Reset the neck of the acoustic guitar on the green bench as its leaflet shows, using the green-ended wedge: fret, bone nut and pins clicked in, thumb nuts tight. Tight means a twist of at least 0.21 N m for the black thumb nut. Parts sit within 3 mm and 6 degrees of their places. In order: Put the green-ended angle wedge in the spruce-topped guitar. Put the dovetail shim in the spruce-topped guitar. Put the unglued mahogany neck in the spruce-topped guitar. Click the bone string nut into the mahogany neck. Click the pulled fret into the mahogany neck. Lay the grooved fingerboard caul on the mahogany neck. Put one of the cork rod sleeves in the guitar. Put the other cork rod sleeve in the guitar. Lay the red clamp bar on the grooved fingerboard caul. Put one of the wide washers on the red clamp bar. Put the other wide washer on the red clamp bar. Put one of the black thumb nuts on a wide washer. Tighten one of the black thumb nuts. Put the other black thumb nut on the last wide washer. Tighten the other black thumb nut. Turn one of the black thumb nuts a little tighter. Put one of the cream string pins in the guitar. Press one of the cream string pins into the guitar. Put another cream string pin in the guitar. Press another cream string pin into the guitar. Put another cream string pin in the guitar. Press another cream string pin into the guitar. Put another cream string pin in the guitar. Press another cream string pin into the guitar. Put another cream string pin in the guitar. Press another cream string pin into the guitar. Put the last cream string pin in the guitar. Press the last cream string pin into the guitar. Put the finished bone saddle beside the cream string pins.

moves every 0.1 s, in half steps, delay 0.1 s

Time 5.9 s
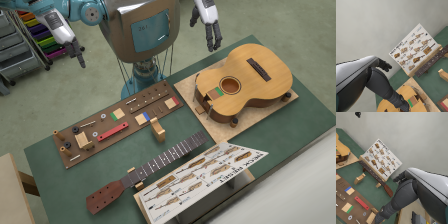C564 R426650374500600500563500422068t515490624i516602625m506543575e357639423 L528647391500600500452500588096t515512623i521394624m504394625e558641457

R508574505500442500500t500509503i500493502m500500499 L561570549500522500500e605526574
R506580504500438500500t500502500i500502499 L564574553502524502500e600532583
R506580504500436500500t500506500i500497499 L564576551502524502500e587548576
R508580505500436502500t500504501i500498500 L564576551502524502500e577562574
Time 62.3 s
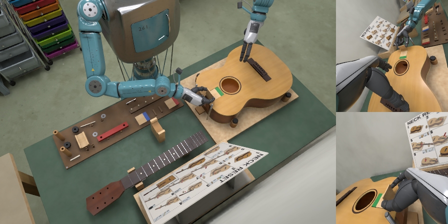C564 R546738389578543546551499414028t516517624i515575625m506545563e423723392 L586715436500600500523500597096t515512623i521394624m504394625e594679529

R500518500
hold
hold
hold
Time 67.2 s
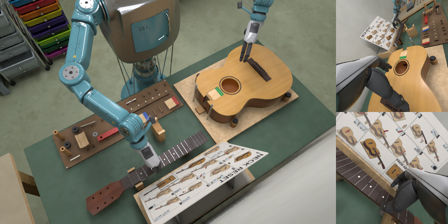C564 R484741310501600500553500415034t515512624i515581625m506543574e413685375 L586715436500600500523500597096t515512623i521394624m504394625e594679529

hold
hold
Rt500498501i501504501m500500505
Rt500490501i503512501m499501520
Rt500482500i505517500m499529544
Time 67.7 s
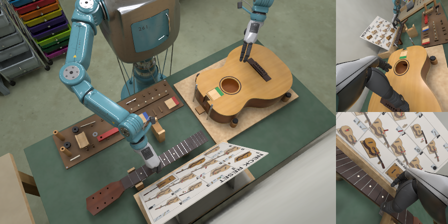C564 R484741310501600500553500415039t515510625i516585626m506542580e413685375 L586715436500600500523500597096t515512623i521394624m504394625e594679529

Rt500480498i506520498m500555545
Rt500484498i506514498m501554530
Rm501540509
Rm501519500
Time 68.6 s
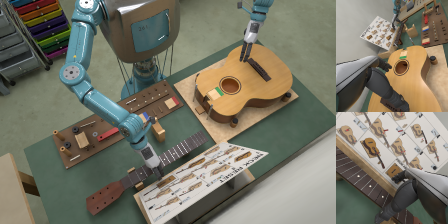C564 R484741310501600500553500415096t515491624i524604625m506605625e413685375 L586715436500600500523500597096t515512623i521394624m504394625e594679529

Rt500512500i500488500m500488500
Rt500506500i500490499m500489500
Rt500506500i500499500m500497500
R500502500t500513500i500495500m500493500
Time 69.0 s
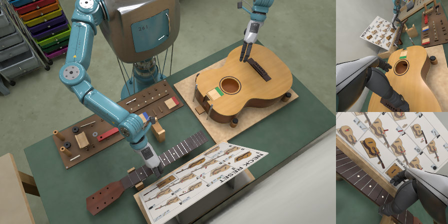C564 R484741310501600500553500415069t516505624i523589625m506590625e413685375 L586715436500600500523500597096t515512623i521394624m504394625e594679529

R500510500t499500500i500498500m500498500
R500520500
R500524500
R500524500t500497500
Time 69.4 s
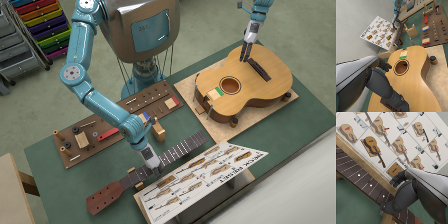C564 R484743310501600500553500415064t515508624i523587625m506587625e414687376 L586715436500600500523500597096t515512623i521394624m504394625e594679529

R500526500
R500526500
R500524500
R498520500
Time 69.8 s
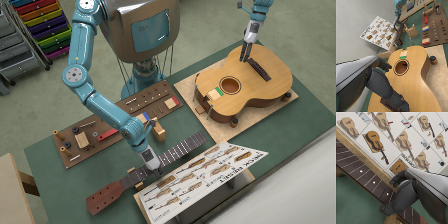C564 R484749310501600500553500415066t515506624i523587625m506587625e415689376 L586715436500600500523500597096t515512623i521394624m504394625e594679529

R498514500
R500506500500500502500
hold
R500498500500500500500
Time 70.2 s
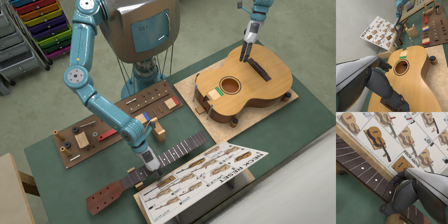C564 R484751310500600500553500415066t515506624i523587625m506587625e415690376 L586715436500600500523500597096t515512623i521394624m504394625e594679529

Rt500503500i500497500m500497500
Rt500505500i500495500m500495500
hold
Rt500505500i500495500m500495500
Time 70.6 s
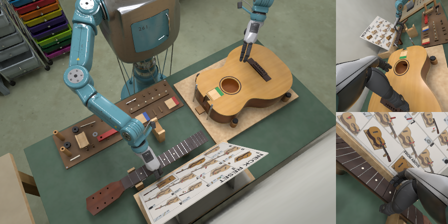C564 R484751310500600500553500415061t515508624i523584625m506585625e415690376 L586715436500600500523500597096t515512623i521394624m504394625e594679529

Rt500504500i500495500m500495500
Rt500504500i501495500m500495500
Rt500504500i501495500m500495500
Rt500504500i501500500m500495500
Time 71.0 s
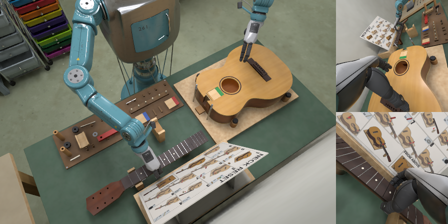C564 R484751310500600500553500415049t515514624i524578625m506579625e415690376 L586715436500600500523500597096t515512623i521394624m504394625e594679529

Rt500504500i500501500m500495500
Rt500505500i499497500m500498500
Rt501515498i499491499m500493498
Rt502525494i499486498m500488496
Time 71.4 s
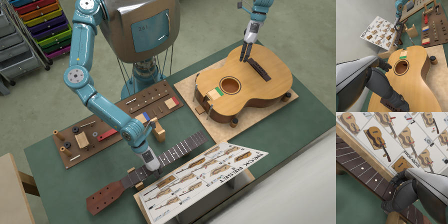C564 R484751310500600500553500415047t515516625i524578625m506577626e415690376 L586715436500600500523500597096t515512623i521394624m504394625e594679529

Rt502527494i499486498m500487496
R500496500t502528493i498484497m499485496
R502490500
R502478500
R500466500i499485497
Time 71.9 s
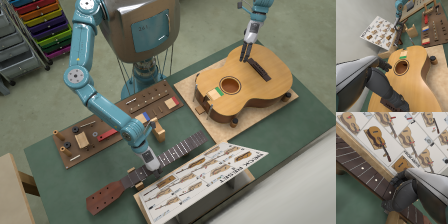C564 R484750310500600500553500415044t515517624i523576625m506576625e415689376 L586715436500600500523500597096t515512623i521394624m504394625e594679529

R500456500
R500450500
R500454500e496474496
R500466500
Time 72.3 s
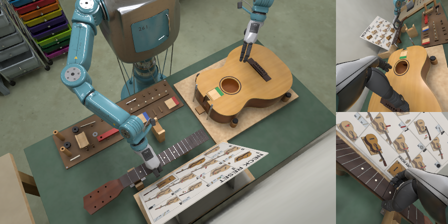C564 R484742310500600500553500415043t515517625i524576625m506576625e413685376 L586715436500600500523500597096t515512623i521394624m504394625e594679529

R500480500
hold
hold
R507482519
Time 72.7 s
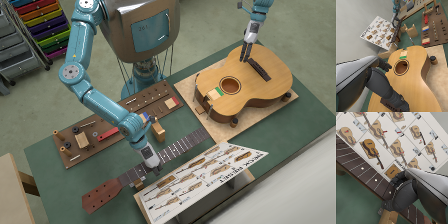C564 R484739310500600500553500415043t515517625i524576625m506576625e413684375 L586715436500600500523500597096t515512623i521394624m504394625e594679529

R513468537
R518460549
R522460556
R522456556
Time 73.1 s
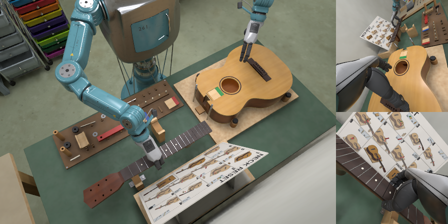C564 R487733318500600500553500415043t515517625i524576625m506576625e410681375 L586715436500600500523500597096t515512623i521394624m504394625e594679529

R522454556502500500500
R522456558
R522456558e502476498
R522456558e504474498
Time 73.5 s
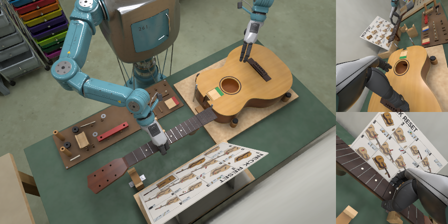C564 R492724330500600500553500415043t515517625i524576625m506576625e409677375 L586715436500600500523500597096t515512623i521394624m504394625e594679529

R522456556e508476499
R522456558
R522456558
R522454556
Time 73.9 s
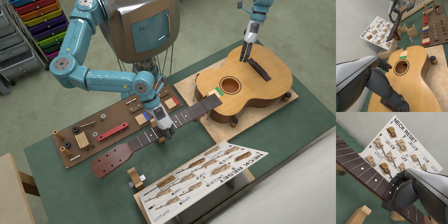C564 R496715342500600500553500415043t515517625i524576625m506576625e411673375 L586715436500600500523500597096t515512623i521394624m504394625e594679529

R522456556
R522466560
R522480560
R520510554
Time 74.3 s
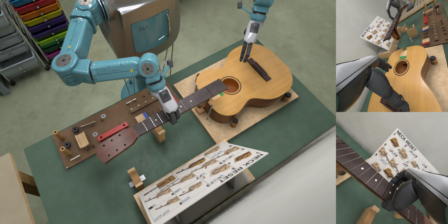C564 R501708355500600500553500415043t515517625i524576625m506576625e415669375 L586715436500600500523500597096t515512623i521394624m504394625e594679529

R517540545
R513560535e510522499
R510562525e504524498
R505558514502500498500e502526500
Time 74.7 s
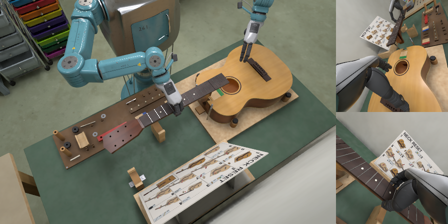C564 R505717363500600500553500415043t515517625i524576625m506576625e418674375 L586715436500600500523500597096t515512623i521394624m504394625e594679529

R502548506e500524500
R500526502
hold
hold
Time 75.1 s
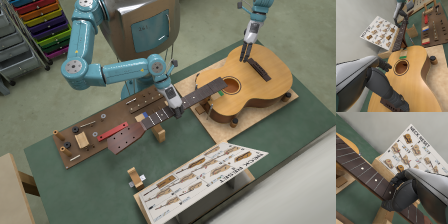C564 R505725365501600501553501415043t515517625i524576625m506576625e418677375 L586715436500600500523500597096t515512623i521394624m504394625e594679529

hold
hold
hold
hold
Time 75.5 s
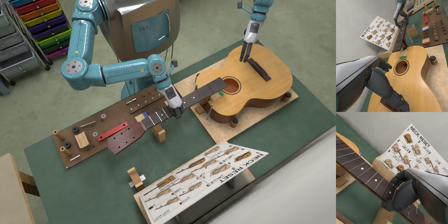C564 R505725365501600501553501415043t515517625i524576625m506576625e418677375 L586715436500600500523500597096t515512623i521394624m504394625e594679529

R502500500
R504504500
R504506502
R504506502498500498500
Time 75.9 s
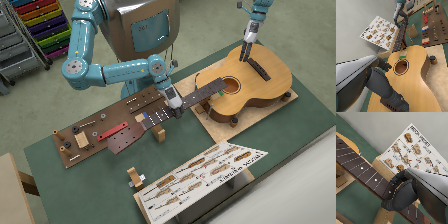C564 R506726365501600501553501415043t515517625i524576625m506576625e419678375 L586715436500600500523500597096t515512623i521394624m504394625e594679529

hold
R500500502500500500500
R500502502
R500506500
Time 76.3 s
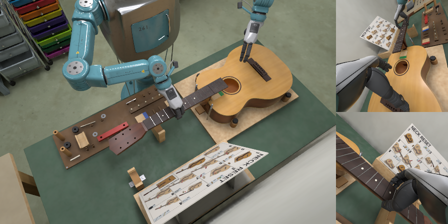C564 R506727365501600501553500415043t515517625i524576625m506576625e419679375 L586715436500600500523500597096t515512623i521394624m504394625e594679529

R500508500
R500506500
R500506500
R500506500
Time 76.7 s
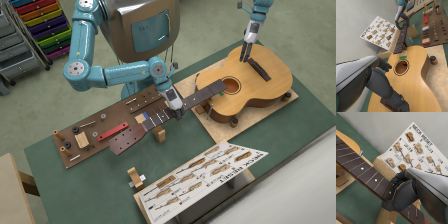C564 R506730365501600501553500415043t515517625i524576625m506576625e419680375 L586715436500600500523500597096t515512623i521394624m504394625e594679529

Rt501528493m500486496
hold
hold
hold
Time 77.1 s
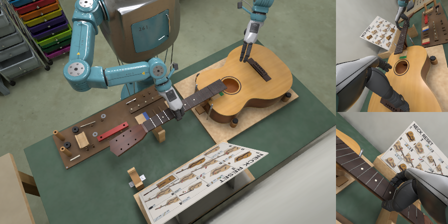C564 R506730365501600501553500415043t514517625i524576625m506576625e419680375 L586715436500600500523500597096t515512623i521394624m504394625e594679529

hold
R500506502
R500514502
R500520504
R500524502
R502528502500500500500
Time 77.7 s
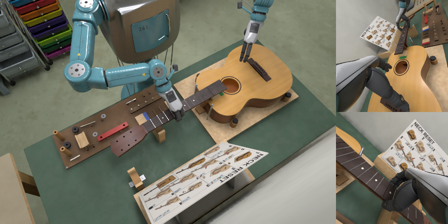C564 R506734365501600501552500415043t514517625i524576625m506576625e419682375 L586715436500600500523500597096t515512623i521394624m504394625e594679529

R502532502
R502532504
R500530502e504510502
R500524500e504506502
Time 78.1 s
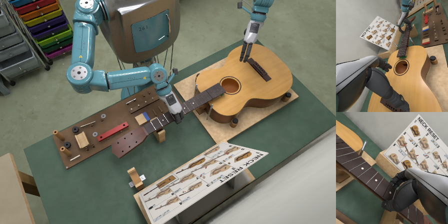C564 R506741365501600501552500415043t514517624i524576625m506576625e419686375 L586715436500600500523500597096t515512623i521394624m504394625e594679529

R500516500
hold
hold
R500502500t502521495i499489498m500489497
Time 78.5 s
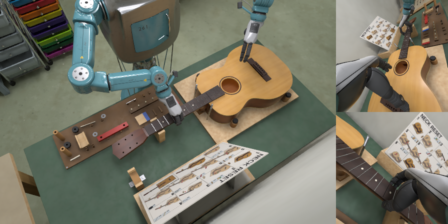C564 R506744365502600501552500415044t514517624i524576625m506576625e420687376 L586715436500600500523500597096t515512623i521394624m504394625e594679529

Rt500507499i500496499m500496499
R500500502t500499500i500501500m500501500
Rt500499500
R500492502t500498500i500502500m500502500
R498482500t500498500i500502500m500502500
R492466497500504500500t500494500i500505500m500505500
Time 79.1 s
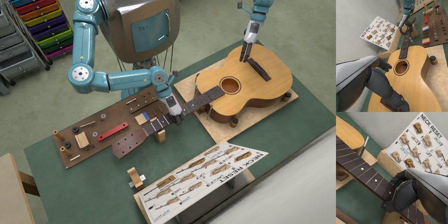C564 R506742366501600501552500415049t514514624i524579625m506579626e419686376 L586715436500600500523500597096t515512623i521394624m504394625e594679529

R480458493500508502500t501490500i500510500m500510500
R453468481500518504500t501492500i500508500m500508500
R426484471498530506500t501496500e456484499
R412494466498536506500e448488502
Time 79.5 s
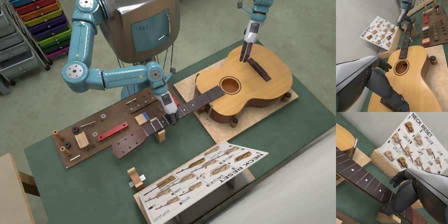C564 R496736362499600500541500409066t515506625i524588625m506587626e413682375 L586715436500600500523500597096t515512623i521394624m504394625e594679529

R410498465500536506500e446492504
R408500465500538506500e447494506
R408502465498538506500
R408500465498536506500
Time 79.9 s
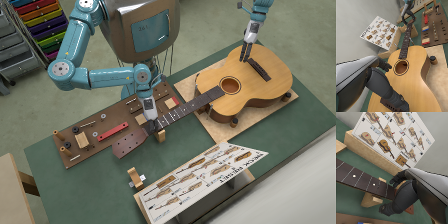C564 R477735355496600500514500401066t515506625i524588625m506588626e402681377 L586715436500600500523500597096t515512623i521394624m504394625e594679529

R408502465500536506500
R408502465501538508500
R408502465501538508500e459490513
R408502463502536506500
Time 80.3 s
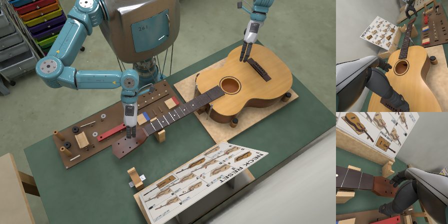C564 R457736348491600502487501401066t515506625i524588625m506588626e391680380 L586715436500600500523500597096t515512623i521394624m504394625e594679529

R408502463502536506500
R408504465502536506500
R408504465502538506500
R408508463502538506500
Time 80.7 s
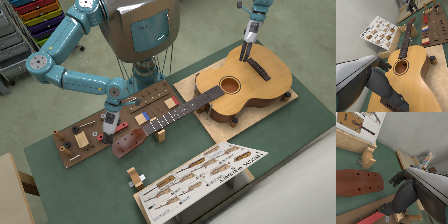C564 R437736340489599506461501408066t515506625i524588625m506588626e383680383 L586715436500600500523500597096t515512623i521394624m504394625e594679529

R408512463502536506500
R408514463502536506500e481496511
R408516465504536506500
R406516465504536506500
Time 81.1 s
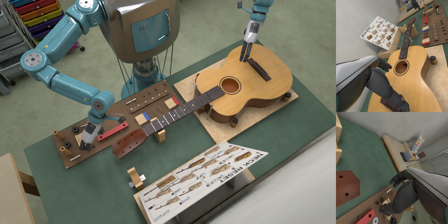C564 R417739333487598512437501422066t515506625i524588625m506588626e378680386 L586715436500600500523500597096t515512623i521394624m504394625e594679529

R406518465504536504500
R410524463504536504500
R416536466502534504500
R442560476500524504500
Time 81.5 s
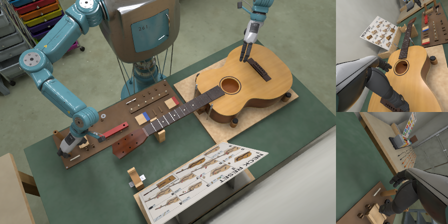C564 R398745326488598518419501441066t515506625i524588625m506588626e378682387 L586715436500600500523500597096t515512623i521394624m504394625e594679529

R467580488500512504500
R486576495500504502500e521520489
R494554498e515514493
R498526498498502500500
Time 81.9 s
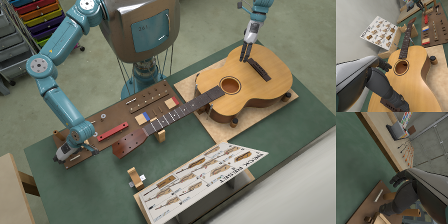C564 R393758324488597519416500446066t515506625i524588625m506588626e381685385 L586715436500600500523500597096t515512623i521394624m504394625e594679529

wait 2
R502500500
hold
Rt500498500i499502500m500495498
Rt500493501i496509501m499478490
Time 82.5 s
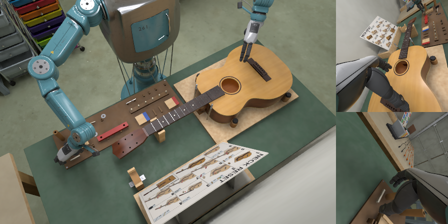C564 R393760324488597519415500447066t515506625i524588625m506588626e382687385 L586715436500600500523500597096t515512623i521394624m504394625e594679529

Rt500486500i494514500m499463472
Rt500485498i494514498m500463460
Rt500489498i494509498m502477460
hold
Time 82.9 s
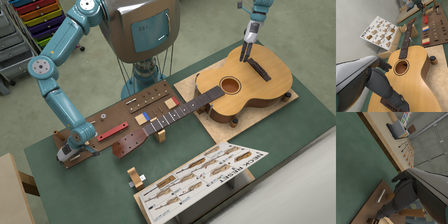C564 R393760324488597519415500447069t515491624i518603625m505548592e382687385 L586715436500600500523500597096t515512623i521394624m504394625e594679529

Ri498503499m500498489
Rm500500496
hold
Rt500502501i500492502
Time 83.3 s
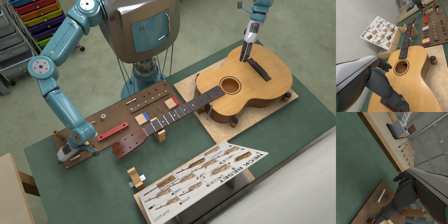C564 R393760324488597519415500447071t515488623i515606624m506544574e382687385 L586715436500600500523500597096t515512623i521394624m504394625e594679529

Rt500507501i500488502
Rt500511501i500488501
Rt500513501i500488500
Ri500489500
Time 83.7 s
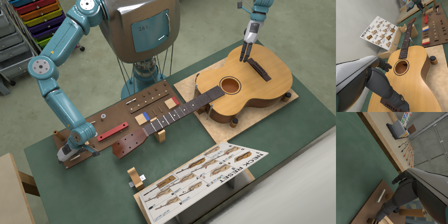C564 R393760324488597519415500447055t515498625i515592625m506544574e382687385 L586715436500600500523500597096t515512623i521394624m504394625e594679529

Rt500506499i500495500
Rt500503498i500495500
Rt500507499i500497500
Rt500502500i500495500
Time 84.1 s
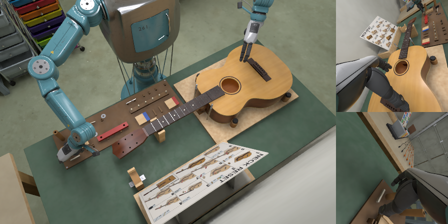C564 R393760324488597519415500447043t515506624i515584625m506544574e382687385 L586715436500600500523500597096t515512623i521394624m504394625e594679529

Rt501512500i501485499m500500498
Rt500503500i500499500m500500501
Rt500508500i500495500m500500499
Rt499499500i499508500m500500501
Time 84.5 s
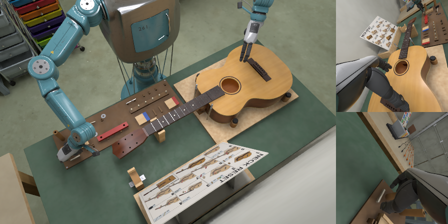C564 R393760324488597519415500447033t515513624i516578625m506544574e382687385 L586715436500600500523500597096t515512623i521394624m504394625e594679529

hold
Rt500497500
hold
R500502500
R500510500
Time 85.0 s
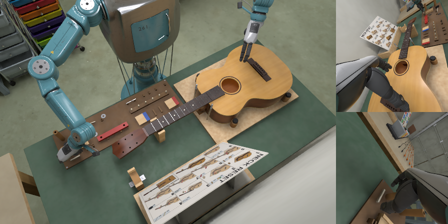C564 R393760324488597519415500447036t515512625i515582625m506544574e382687385 L586715436500600500523500597096t515512623i521394624m504394625e594679529

R500520500
R500526500
R498526500500498500500
R498526500
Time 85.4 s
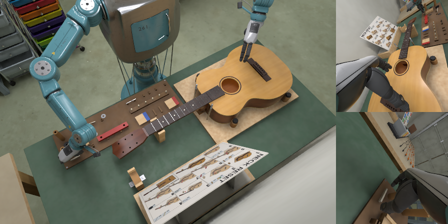C564 R393765324488597519415500447037t515511625i515582625m506544574e383689385 L586715436500600500523500597096t515512623i521394624m504394625e594679529

R500524502
R500514500
R500504500
hold
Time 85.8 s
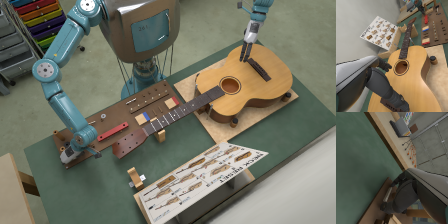C564 R393768324488598519416500446037t515511624i515582625m506544574e384690385 L586715436500600500523500597096t515512623i521394624m504394625e594679529

hold
Rt500506500i500495500
hold
R500496500t501506500
R498486500t501505500i500495500
R498474500t501504500i501495500
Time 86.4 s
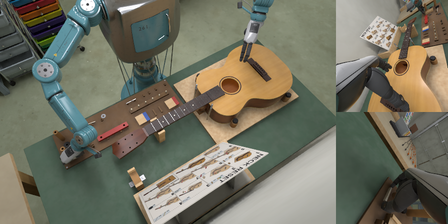C564 R393768324488597519416500446029t515516624i515578625m506544574e383690385 L586715436500600500523500597096t515512623i521394624m504394625e594679529

R500470500t500503500i500495500
R500476500t500504500i500495500
R500488500t500504500i500496500
Rt500504500i500496500
